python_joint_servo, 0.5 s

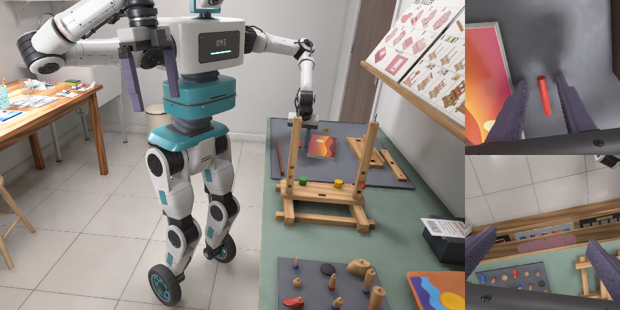R joints 151 88 -112 121 -70 114 -157, 313 -394 1149, 14 3 -99, -26 97 0, 128. L joints 70 69 -109 117 -118 81 -4, 284 397 772, -17 30 -94, -87 -49 0, 40. Torso joints 396. Base. Camera 961 -850 1379, -59 68 -44, 74 67 3
right.servo_j([2.627, 1.531, -1.954, 2.113, -1.215, 1.984, -2.741])
right.gripper.move(0.128)
left.servo_j([1.214, 1.202, -1.898, 2.040, -2.061, 1.412, -0.073])
left.gripper.move(0.040)
torso.move(0.396)
base.move(0.000, 0.000, 0.000)

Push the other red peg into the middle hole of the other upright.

left.gripper.move(0.000)
